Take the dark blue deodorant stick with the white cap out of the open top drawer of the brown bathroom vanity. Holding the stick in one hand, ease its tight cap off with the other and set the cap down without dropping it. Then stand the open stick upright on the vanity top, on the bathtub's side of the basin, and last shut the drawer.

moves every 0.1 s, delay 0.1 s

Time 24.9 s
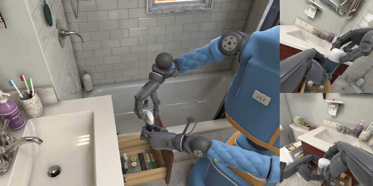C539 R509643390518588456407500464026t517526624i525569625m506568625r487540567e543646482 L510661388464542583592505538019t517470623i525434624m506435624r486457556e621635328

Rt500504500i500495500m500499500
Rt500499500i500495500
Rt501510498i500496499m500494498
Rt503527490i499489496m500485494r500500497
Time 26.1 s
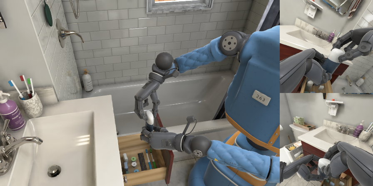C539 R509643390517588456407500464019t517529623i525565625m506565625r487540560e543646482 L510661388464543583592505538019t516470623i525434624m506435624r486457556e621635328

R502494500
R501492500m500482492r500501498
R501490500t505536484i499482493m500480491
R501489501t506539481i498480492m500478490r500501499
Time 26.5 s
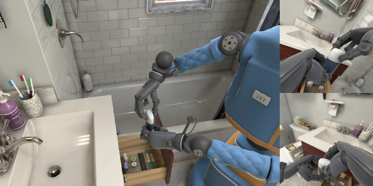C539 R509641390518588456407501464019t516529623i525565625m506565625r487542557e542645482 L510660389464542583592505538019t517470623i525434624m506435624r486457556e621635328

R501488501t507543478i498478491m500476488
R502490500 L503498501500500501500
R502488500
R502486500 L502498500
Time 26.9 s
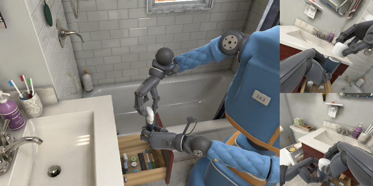C539 R509637390517588456407500464019t516530623i525564624m506565625r486543557e541643481 L510661388464542583592505538019t517470623i525434624m506435624r486457556e622635328

R501485500
R501489500
hold
hold
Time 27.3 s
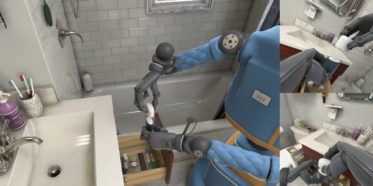C539 R509632390518588456407500464019t516530623i525564624m506565625r486543557e538641479 L510661388464542583592505538019t517470623i525434624m506435624r486457556e621635328

hold
R495502498500503500500
R487506495500506500500
R478511492500510500500
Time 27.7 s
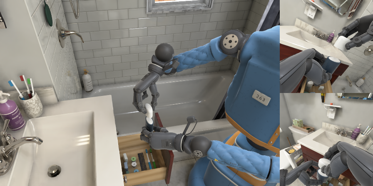C539 R507633390516588456406501466019t516530623i525564624m506565625r486543557e538641478 L510661388463542583592505538019t517470623i525434624m506435624r486457556e621635329

R470515490501513500500
R465518489501515501500
R464519488501517501500
R463520488501517501500
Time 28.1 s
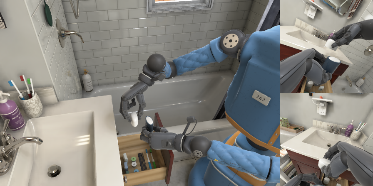C539 R492641385507589454401501486019t516530623i525564624m506565625r486543557e537643472 L510661388463542583592505538019t517470623i525434624m506435624r486457556e621635329

R463520487500517501500
R466519488500516501500
R469517489501514501500
R475515492501512501500
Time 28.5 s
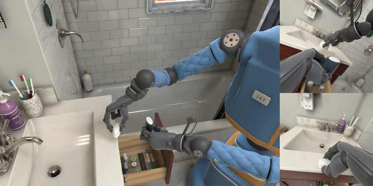C539 R475651380496589455401501511019t516530623i525564624m506565625r486543557e537645461 L510661388463542583592505538019t517470623i525434624m506435624r486457556e621635329

R481513493500509501500
R489509496500506501500
R495506498
R500506500500501500500
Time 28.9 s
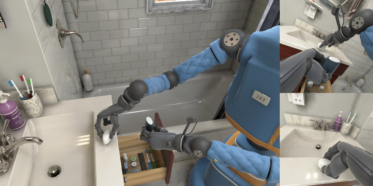C539 R467656377490589456403500522019t516530623i525564624m506565625r486543557e537645454 L510661388463542583592505538019t517470623i525434624m506435624r486457556e621635329

R501506500t506533486i499483494m500482492
R501503500t502512497i500494499m500493498
Rt500499500i500501500m500501500
Rt499499500i500501500
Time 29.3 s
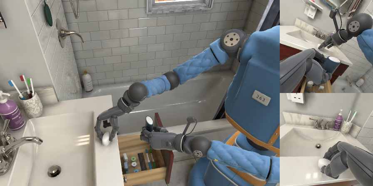C539 R467659377490589456403501523020t517529624i525565625m506565625r486543557e537646454 L510661388464542583592505538019t517470623i525434624m506435624r486457556e621635329

Rt499499500i500502500m500502500
Rt500499500i500502500m500502500
Rt500494500i501505500m500505500r500499502 Lt506460480m500520491
Rt500491499i501508500m500508499r500499505
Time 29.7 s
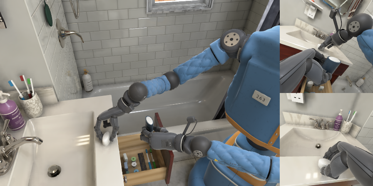C539 R467659377490589456403501523025t516526624i525568625m506568625r486543557e537646454 L510661388463542583592505538019t517470623i525434624m506435624r486457556e621635329

Rt500493500i501506500m500505500r500499505
Rt500497500i500502500m500502500r500499506
Rr500499505
Rt501501500r500499504
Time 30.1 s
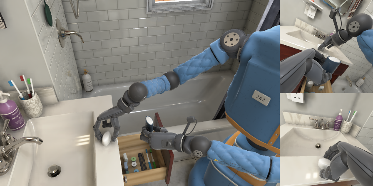C539 R467659377490589456403501523039t516519624i526574625m506574625r487541563e537646454 L510661388464542583592505538019t517470623i525434624m506435624r486457556e621635329

hold
Rr500500501
hold
R502497500t500498500i500503500m500503500
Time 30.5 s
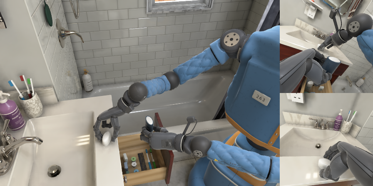C539 R467659377490589456403501523038t517519624i526573625m506574625r487540566e537646454 L510661388464542583592505538019t517470623i525434624m506435624r486457556e621635329

R502491503t500495500i501505500m500505500
R503483506t500496500
R504475508t500497500
R508470510499499500500e493490507
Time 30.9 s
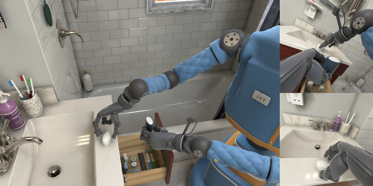C539 R468655379490589456403500523046t517516624i526578625m506578625r487540566e537645454 L510661388464542583592505538019t517470623i525434624m506435624r486457556e621635329

R517471513499495500500
R526476514499490500500
R534483514499487500500
R539487514499485500500
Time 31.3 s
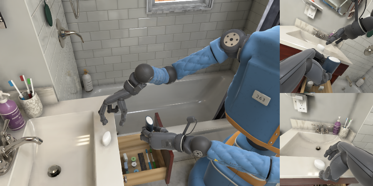C539 R476643384494589454401500513047t517515624i526578625m506578625r487540566e535643461 L510661388464542583592505538019t517470623i525434624m506435624r486457556e621635329

R542488513499483500500
R542488513498483500500
R542489513498483500500
R541490512499484500500
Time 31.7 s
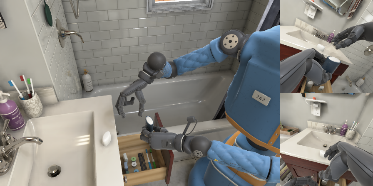C539 R494639390505587452401499488047t517515624i526578625m506578625r487540566e539644474 L510661388464542583592505538019t517470623i525434624m506435624r486457556e621635328

R534496508499487500500
R526503504499490500500
R517511499499494499500
R509516496500497499500t500504500i500497500m500496500
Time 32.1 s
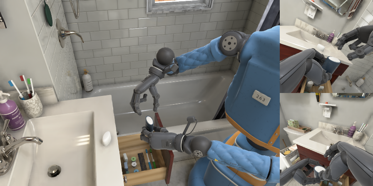C539 R508639393513587452404498471047t517515624i526578625m506578625r487540566e543645483 L510661388464542583592505538019t517470623i525434624m506435624r486457556e621635328

R504518494500499500500t500505500m500497499
R503517494t501520496i499491498m500490497r500500498
R503516495t500503500i500497500m500497500r500500501
R503513495t501512498i499493499m500493499r500500499
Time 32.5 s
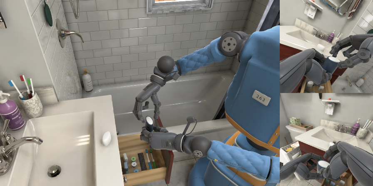C539 R509647391515587452405499469029t517526622i526572624m506572623r487540565e547649484 L510661388464542583592505538019t517470623i525434624m506435624r486457556e621635328

R503508497t499492502i500502501m500502501r500500501
hold
Rr500500501
R501498500t500502500i500497500m500498500
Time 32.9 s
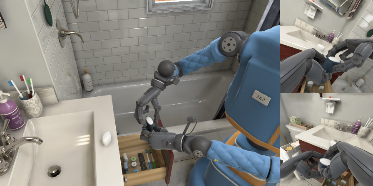C539 R510650390514587452405499469034t516522624i526573625m506572624r487540566e548651484 L510661388464542583592505538019t517470623i525434624m506435624r486457556e621635328

Rt500507500i500495500m500496501
Ri499495500
Rt500506500i500495500m500495500
Rt500505500i499495500m500494500
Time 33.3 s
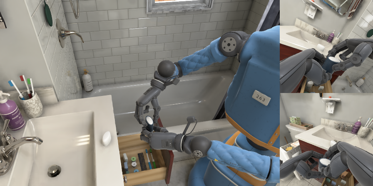C539 R510650390514587452405499469025t516527624i525568625m506569625r487540567e548651484 L510661388464542583592505538019t517470623i525434624m506435624r486457556e621635329

Rt500501500i500499500m500499500
Rt502517495i499492498m500492497r500500499
Rt504533486i499484494m500485492r500500497
Rt506544477i498477491m500478489 Li498524490
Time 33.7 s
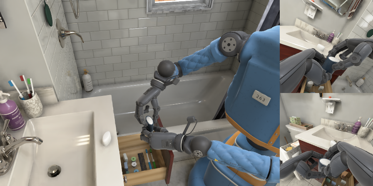C539 R509650390514587452405499469021t516529624i525566625m506567625r487540566e548651484 L510661388463542583592505538019t517470623i525434624m506435624r486457556e621635328

Rt506542478r500500497
Rt507542478i498477491m500478490r500500497
Rr500500497
Rr500500497
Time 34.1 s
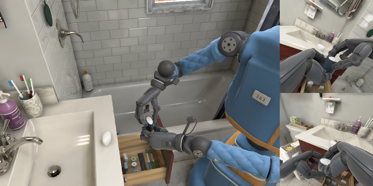C539 R510650390514587452405499469019t516531623i525566625m506567625r487540562e548651484 L510661388464542583592505538019t517470623i525434624m506435624r486457556e621635329

Lt504469487i499518493m500516493
Rm500477489r500501497 Lt501489497i500506498m500506498
Lt500501500i500499500m500499500
Lt500501500i500499500
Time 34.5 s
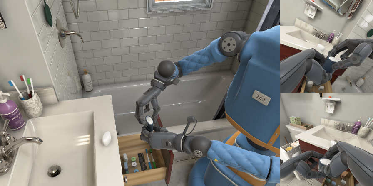C539 R510650390514587452405499469019t516531623i525566625m506567625r487541559e548651484 L510661388464542583592505538021t517471623i525434624m506434624r486457556e621635329

Rr500501498 Lt500501500i500498500m500498500
Lt500501500i500498500m500498500
Lt500506500i501495500m500495500r500501502
Lt500513500i501489500m500489500r500501505
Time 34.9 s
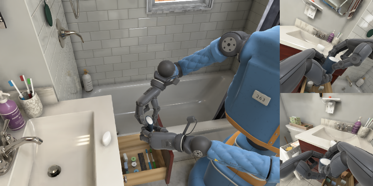C539 R510650390514587452405499469019t516531623i525566625m506567625r487542557e548651484 L510661388464542583592505538026t517473623i526431624m506431624r486457556e621635328

Lt500513500i501488500m500488500r500503506
Li501493500m500493500r500502506
Li500498500r500501505
Lt500501500r500500504
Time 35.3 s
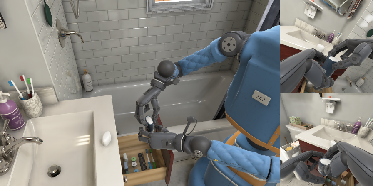C539 R509650390514587452405499469019t516531623i525566625m506567625r487542556e548651484 L510661388464542583592505538050t517486623i527420624m506420624r487460563e621635328

hold
hold
hold
hold
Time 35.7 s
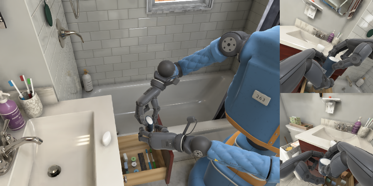C539 R510650390514587452405499469019t516531623i525566625m506567625r487542556e548651484 L510661388463542583592505538050t517487623i527420624m506420624r487460566e621635328

R502497500 L503498500r500500501
R502490500 L506501494
R500481501 L509504487
R496476503500502500500 L511507481
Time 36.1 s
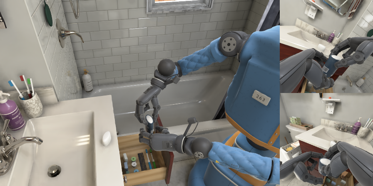C539 R510648390514587452405499469019t516531623i525566625m506567625r487542556e548650483 L511662386463542583592505538050t517487623i527420624m506420624r487460567e622635327

R491475506500504500500 L512509477
R478480513500509500500 L511507479
R467486520500514500500 L510505485
R461489524500516500500 L507501493
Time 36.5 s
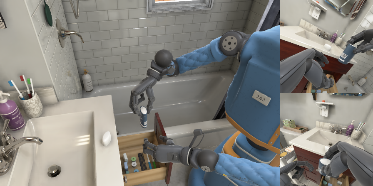C539 R502639394510587451402499479019t516531623i525566625m506567625r487542556e543646482 L515666377463542583592505538050t517487623i527420624m506420624r487460567e625633320

R459490525500517500500
R459490525500518500500
R459492524501518500500
R459494524500517501500e492489498 L503498501
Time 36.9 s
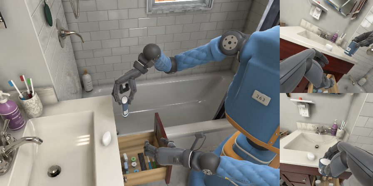C539 R482635405497587450400500506019t516531623i525566625m506567625r487542556e540642483 L515667375463542583592505538050t517487623i527420624m506420624r487460567e626631318

R459496524500517501500
R459499524500518500500
R459502524500518500500
R459506524501517501500
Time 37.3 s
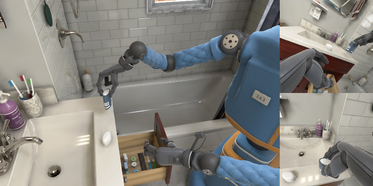C539 R463635416485587453405501532019t516531623i525566625m506567625r487542556e537638481 L515667375463542583592505538050t517487623i527420624m506420624r487460567e626631318

R460508523501517501500
R463509521500516501500
R467510519500514500500
R475508515500511500500
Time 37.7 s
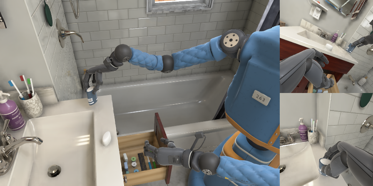C539 R444640427474587458416501554019t516531623i525566625m506567625r487542556e534636476 L515667375463542583592505538050t517487623i527420624m506420624r487460567e626631318

R483505509501508501500
R492501504
R499498501500501501500
hold
